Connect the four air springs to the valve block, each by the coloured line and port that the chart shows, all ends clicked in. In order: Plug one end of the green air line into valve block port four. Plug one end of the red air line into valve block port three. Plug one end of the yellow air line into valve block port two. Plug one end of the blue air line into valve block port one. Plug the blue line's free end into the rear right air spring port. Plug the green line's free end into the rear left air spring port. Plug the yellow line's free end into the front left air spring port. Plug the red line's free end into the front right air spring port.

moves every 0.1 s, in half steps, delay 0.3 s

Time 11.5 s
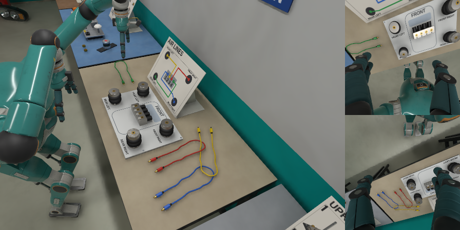C544 R414643401500600500492500600126t500425646i512574647m488574647e412620336 L452635498500600500508500400126t500575645i512426647m488426647e402612542

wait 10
R500496500 L500494500
R498484501e501488502 L498482501e495482498
R497468499e496470502 L497466499e493466499
R497454499499500498500e491456500 L497452499499500498500e492454497
R497446499e490450502 L497446499e492452492
R498448501e490452502 L498446501501500497500e494452492
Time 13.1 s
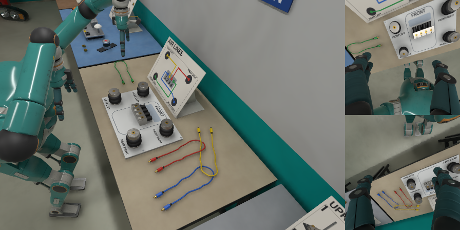C544 R414639401501600500492500600126t500425646i512574647m488574647e411617336 L451631498500600500508500400126t500575645i512426647m488426647e402609541

R498450501502500499500e489452500 L498450501e495456493
R498454501e489456500 L498454501e493456494
R497458499499500498500e489456500 L497456499e493456494
R499458498e489456500 L499456498e493456494
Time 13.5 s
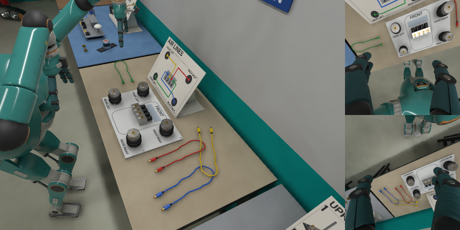C544 R414627401502600500492500600126t500425646i512574647m488574647e409606337 L451619498502600500508500400126t500575645i512426647m488426647e400598540

R500456500e489454500 L500456500e492454492
R500456500e487456501 L500456500e490456491
R500462500e487460499 L501462502e492458491
R504470500e489468500 L503472501e492464491
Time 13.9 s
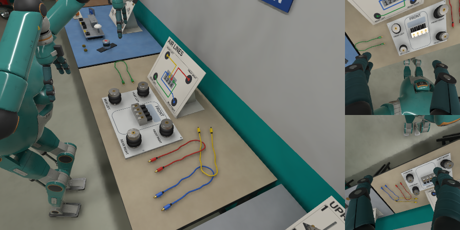C544 R413617401502600500492500600126t500425646i512574647m488574647e407596337 L450609498502600500508500400126t500575645i512426647m488426647e398588538

R506484499501500502500e488474499 L507488501499500503500e492472492
R509500500500500504500 L509504500
L506506499
hold
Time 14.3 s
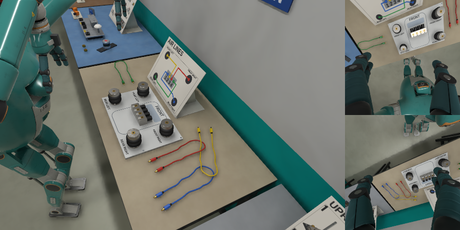C544 R414611401502600500492500600126t500425646i512574647m488574647e404589337 L451603498500600500508500400126t500575645i512426647m488426647e397581536

hold
L496492500500500500500
L497496499500498500500t500496500i500504500m500504500
L499496498499494498500t500488500i500512500m500512500
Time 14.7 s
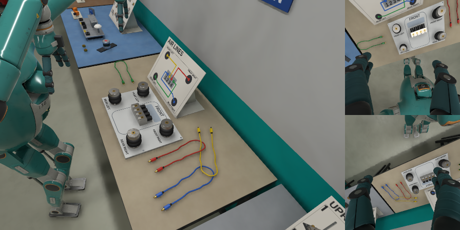C544 R415612401500600500492500600126t500425646i512574647m488574647e404589337 L452604498500600499508499400126t500575645i512426647m488426647e397581536

L498496501498488495500t500488500i500512500m500512500e488488507
L496494511492474491500t500490500i500511500m500511500e470478522
L494494527490460487500t500493500i500511500m500511500e455478537
L493504558492460492500t500494500i500511500m500511500e457490545
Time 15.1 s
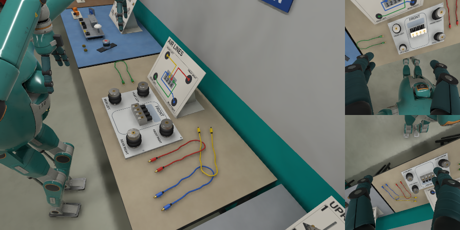C544 R415612401500600500492500600126t500425646i512574647m488574647e404589337 L452604498501600499512498401112t500565646i512436647m488436647e396580537

L493524584496462502500t500495500i500511500m500511500e468514551
L496548585501454506500t500494500i500511499m500511499e476526550
L496566570501446508500t500493499i500511494m500511494e477524543
L495582559501442508500t500492500i500512490m500512490
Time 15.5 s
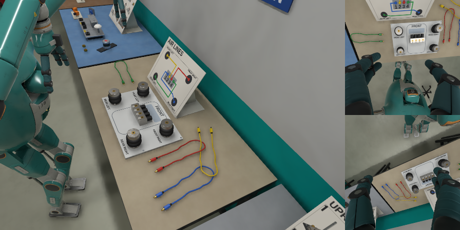C544 R414612401500600500492500600126t500425646i512574647m488574647e404589337 L451606509507600495540492409091t500557646i512449647m488449647e387579546

L494588555503444507500t500491499i500513485m500513485
L495590553502446505500t500491496i500511489m500511489
L496596550502446504500t500491492i500510493m500510493
L498598549502448504500t500491489i500508498m500508498
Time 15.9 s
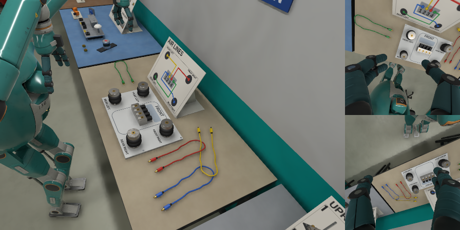C544 R414611401500600500492500600126t500425646i512574647m488574647e404589337 L450622523502600498574497433066t500548646i512465637m488465637e383585555

L497598547501448502500t500488487
L495600544502450499500t500490491
L494602542502450499500t500492495
L495604539500452500500t500494499
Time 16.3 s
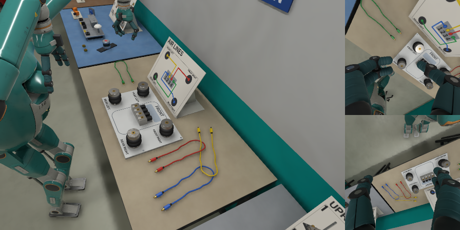C544 R414611401500600500492500600126t500425646i512574647m488574647e404589337 L449644534500600500594500467043t500535634i512475631m488475631e380592562

L498606536500454500500t500501502
L497608532500456500500t500496500
L497610528499460498500e506530508
L497610523499468498500e511530504
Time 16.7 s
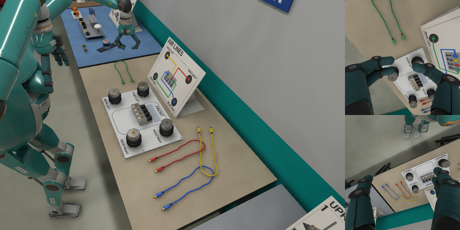C544 R414611401500600500492500600126t500425646i512574647m488574647e404589337 L448667542500600500600500503033t500527630i512477631m488477631e378600566

L499608518500474500500e517530499
L499596513500480500500
L499586507499488498500
L499570503501494497500
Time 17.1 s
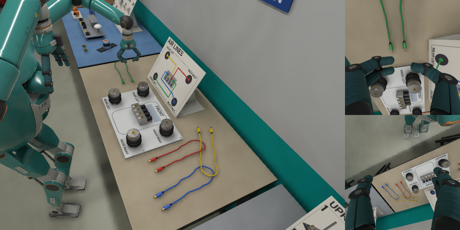C544 R414611401501600500492500600126t500425646i512574647m488574647e404589337 L448691548500600500596500528030t500524629i512477631m488477631e381606567

L499554503
L500528500
L500510500
L500500500
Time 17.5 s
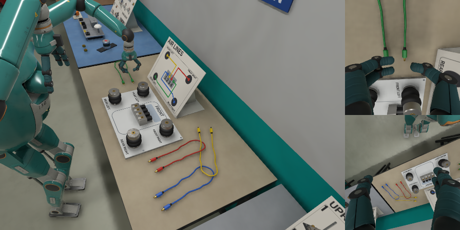C544 R414611401500600500492500600126t500425646i512574647m488574647e404589337 L448706549500600500594500534030t500524629i512477631m488477631e384613567

hold
L500502500
L502516505498498501500
L506536508498496501500
L506548508500494500500
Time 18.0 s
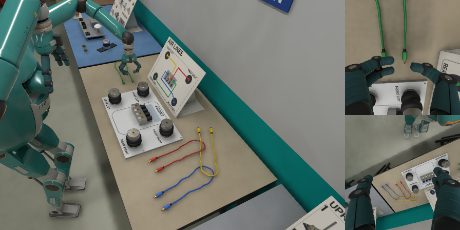C544 R414611401500600500492500600126t500425646i512574647m488574647e404589337 L448708549500600500594499534030t500524629i512477631m488477631e384613567

L503550503500494500500
L501544502
L500534500
L500522500
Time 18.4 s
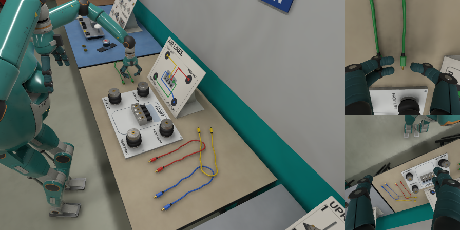C544 R415611401500600500492500600126t500425646i512574647m488574647e404589337 L449717550500600500593500537030t500524629i512477631m488477631e387618565

L500514500
hold
hold
hold
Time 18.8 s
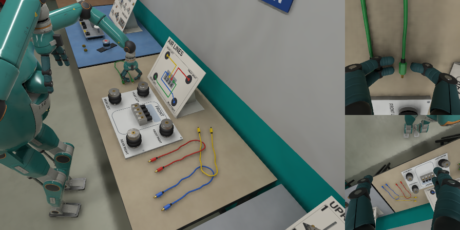C544 R414611401501600500492500600126t500425646i512574647m488574647e404589337 L449723550500600500593500538030t500524629i512477631m488477631e389622565

Lt500496500i500505500m500505500
hold
Li500505500m500505500
Lt500497500i500505500m500505500
Li500505500m500505500
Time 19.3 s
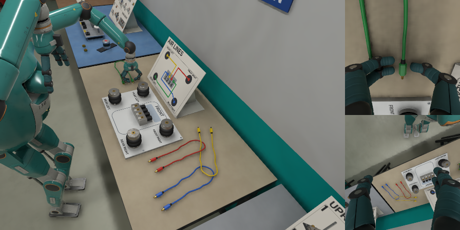C544 R414611401500600500492500600126t500425646i512574647m488574647e404589337 L449723550500600500593500538024t500521629i512480631m488480631e389622565

Lt500497500i500505500m500505500
Lt500497500i500505500m500505500
Lt500496500i500505500m500505500
Lt500496500i500505500m500505500
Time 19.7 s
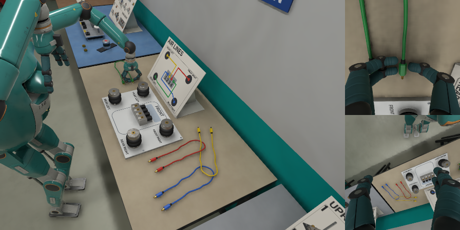C544 R414611401500600500492500600126t500425646i512574647m488574647e404589337 L449723550500600500593500538016t500518630i512485631m488485631e389622565

Lt500501500i500505500m500500499
Li500505500m500499499
Lt500496498i500502499m500504498
Lt500495498
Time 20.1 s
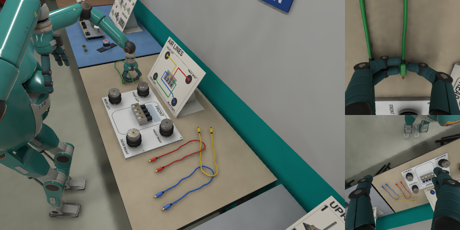C544 R414611401501600500492500600126t500425646i512574647m488574647e404589337 L449723550500600500593500538010t500516630i512490631m488488631e389622565

Li500501498
L500498500t500496498m500504499
L500494500
L500486500i500502499
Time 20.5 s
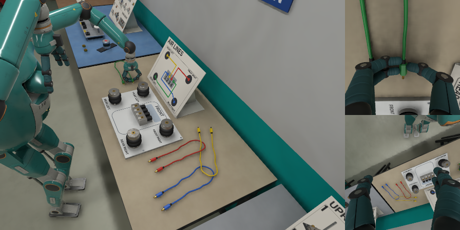C544 R414611401500600500492500600126t500425646i512574647m488574647e404589337 L449723550500600500593500538009t500516630i512491631m488488631e389622565

L500478500t500496498i500502499
L502470499i500503499m500504498
L502468499t500495498
L500474500i500504499m500505498
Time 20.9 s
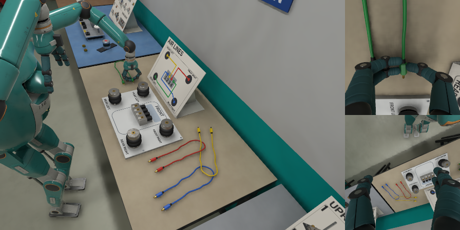C544 R414611401500600500492500600126t500425646i512574647m488574647e404589337 L449720550500600500593500538007t500515629i512491630m488489631e388620565

Lt500494497i500504498m500506498
Lt500493496i500505497m500506497
Lt500492496m500507497
Li500506497
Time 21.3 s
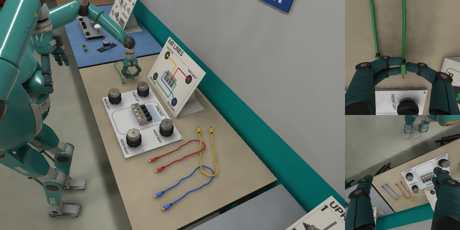C544 R414611401501600500492500600126t500425646i512574647m488574647e404589337 L449715550500600500593500538007t500515630i512492630m488490631e386618566

L500486500500504500500t500491495m500508496
L501462502500508500500i500507496e492476501
L500444500499522498500
L499440494497540497500t500490494m500509495
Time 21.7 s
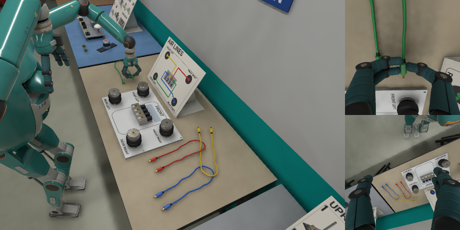C544 R414611401500600500492500600126t500425646i512574647m488574647e404589337 L449714550500600500593500536007t500514630i512492631m488490631e386617566

L496450486492554492500i500508495
L494460476486562484500t500489493m500510495
L493470468481562478500i500509495
L492474462479562472500
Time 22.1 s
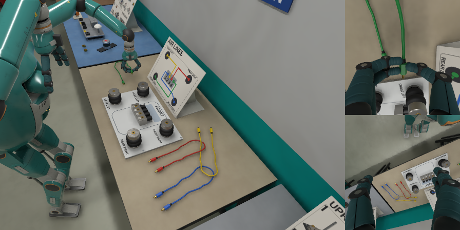C544 R414611401500600500492500600126t500425646i512574647m488574647e404589337 L448702549503600497599498510007t500514630i512492631m488490631e381612568

L492480458478558470500t500488492i500509494m500511494
L493482455479554468500
L497486453479548463500t500487492i500510494
L498488451479546461500
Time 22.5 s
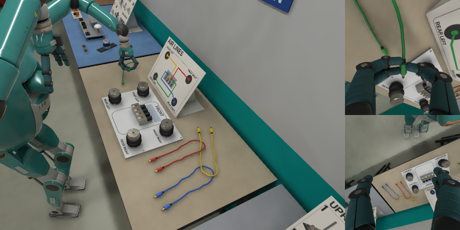C544 R414611401500600500492500600126t500425646i512574647m488574647e404589337 L447696541517596478592477467006t500514630i512492631m488490631e371611573

L500488450481542462500t500486491i500511493m500512493
L501490447484538459500
L503492442485536456500t500485490m500513493
L505494441487532455500
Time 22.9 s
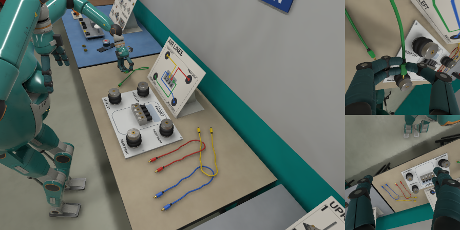C544 R414611401500600500492500600126t500425646i512574647m488574647e404589337 L447693530531585457566448445006t500514630i512492631m488490631e364613576

L509496435490526452500t500484489i500512492m500514492
L511498432493522449500
L513498426498516446500
L516500423504510444500t500483488i500513491m500515491
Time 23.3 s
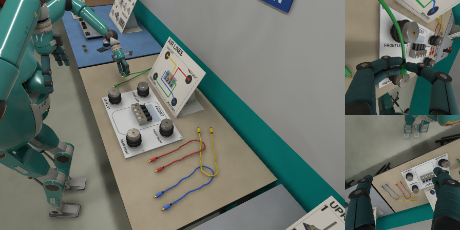C544 R414611401500600500492500600126t500425646i512574647m488574647e404589337 L449691516544567441531427439006t500514630i512492631m488490631e362617578

L520502421508504444500
L523502422510498448500e551534482
L524500426514492452500e565528474
L524502430519488454500e574530465
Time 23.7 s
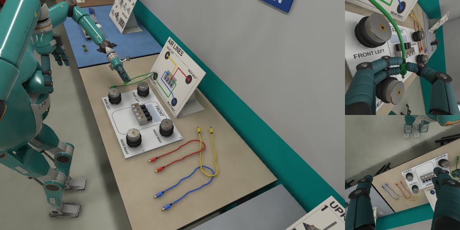C544 R414611401501600500492500600126t500425646i512574647m488574647e404589337 L453691500563547438494423436006t500514630i512492631m488490631e366627577

L527502431525486456500e578538455
L527502433527482457500e582548444
L527504433531480460500
L528506435534476463500
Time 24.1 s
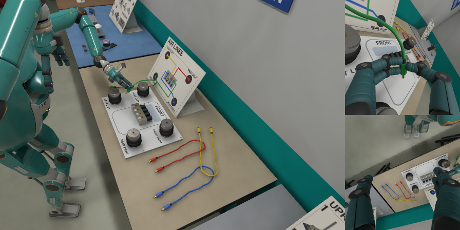C544 R414611401500600500492500600126t500425646i512574647m488574647e404589337 L459691484580531448475438425006t500514630i512492631m488490631e381634570

L532498434536474462500
L532504434538474466500
L534510439538474468500
L538520446536474473500
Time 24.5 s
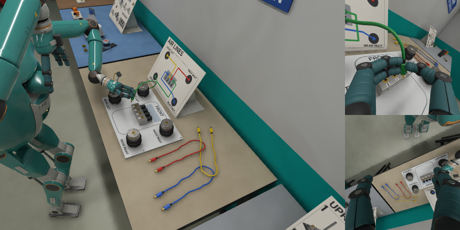C544 R414611401501600500492500600126t500425646i512574647m488574647e404589337 L465692470593516468475466409006t500514630i512492631m488490631e398646553

L535528454531478480500
L529528466524484485500
L519522479515490489500
L509512490507494495500
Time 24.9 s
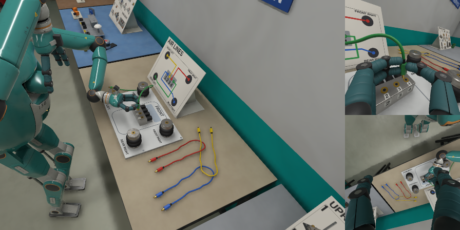C544 R415611401500600500492500600126t500425646i512574647m488574647e404589337 L473695459599503488488496401006t500514630i512492631m488490631e408658531

L503506497
hold
L500500500503500501500
hold
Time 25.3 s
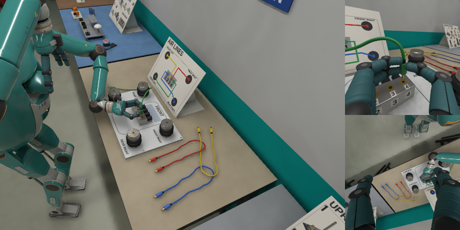C544 R414611401501600500492500600126t500425646i512574647m488574647e404589337 L476698456600498493494503400006t500514630i512492631m488490631e409662524

L500500500500500500500
hold
L502506499
L502510499501500502500
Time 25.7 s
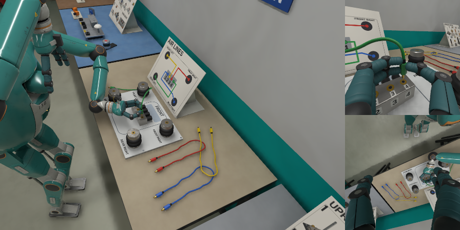C544 R414611401500600500492500600126t500425646i512574647m488574647e404589337 L476698456600499494494504400006t500514630i512492631m488490631e410662524

L500512500
L500510500
L500510500
L500510500
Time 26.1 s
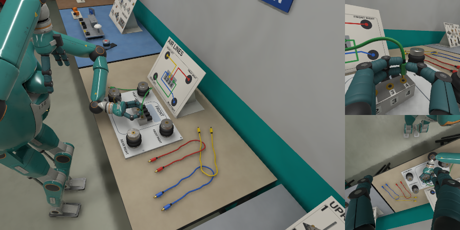C544 R414611401500600500492500600126t500425646i512574647m488574647e404589337 L476700456600499494494503400006t500514630i512492631m488490631e409663524

L500512500t500482488i500514492m500516491
L499512498
L500512500
hold
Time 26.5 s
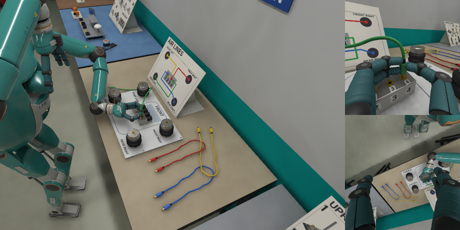C544 R414611401501600500492500600126t500425646i512574647m488574647e404589337 L476702456600499494494503400006t500514630i512492631m488490631e409664523

hold
hold
L500508500
L500512500
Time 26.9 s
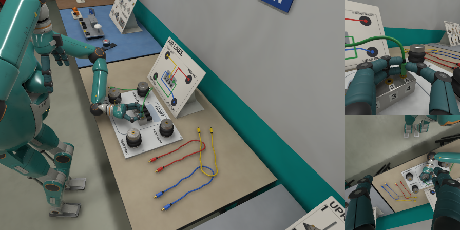C544 R414611401500600500492500600126t500425646i512574647m488574647e404589337 L476703456600499494494503400006t500514631i512492631m488490632e409665523

L500514500
L498516501
L498516501
Lt500482487i500514490
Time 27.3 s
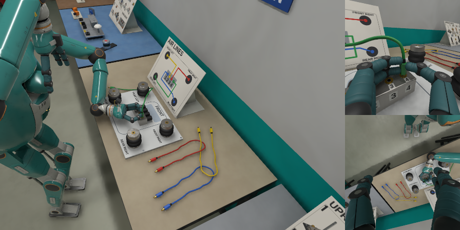C544 R414611401501600500492500600126t500425646i512574647m488574647e404589337 L476704456600499494494503400006t500514631i512492632m488490632e408665522

hold
hold
L500516500
L500520500
hold
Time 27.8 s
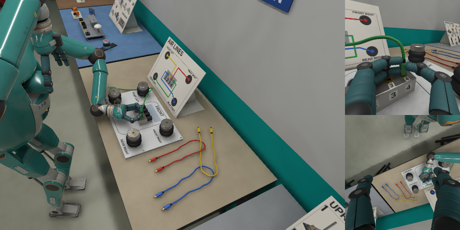C544 R414611401500600500492500600126t500425646i512574647m488574647e404589337 L476704456600498494494503400006t500514630i512492631m488490632e408666522

L500516500
hold
hold
hold
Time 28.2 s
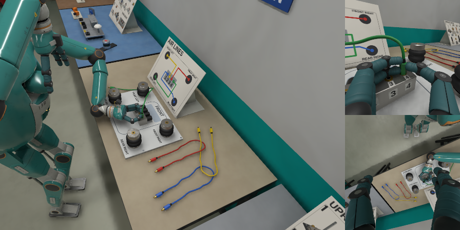C544 R414611401501600500492500600126t500425646i512574647m488574647e404589337 L476705456600498494494503400006t500514630i512492631m488490632e408666522

L500504500
L500498500
L500496500
hold
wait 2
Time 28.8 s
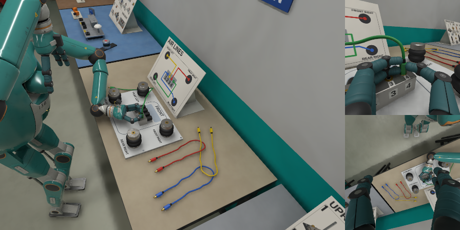C544 R415611401500600500492500600126t500425646i512574647m488574647e404589337 L476705456600500494494504400005t500514631i512492631m488490632e408666522

Lt500486490i500511492m500512493
Lt500495497i500504498m500504498
Lt500501500i500499500m500499500
Lt500502500i500498500m500498500
Lt500504500i500496500m500497500
Lt500505500i500495500m500496500
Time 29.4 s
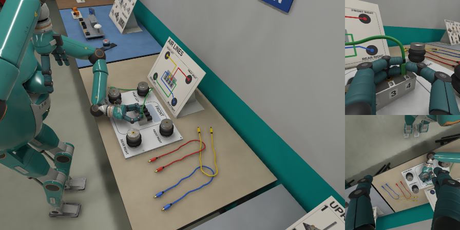C544 R414611401501600500492500600126t500425646i512574647m488574647e404589337 L476705456600499494494504400006t500514631i512492632m488490632e408666522

Lt500511500i500487499m500487499
Lt500508500i500488499m500489499
Lt500504499m500492499
Lm500498500
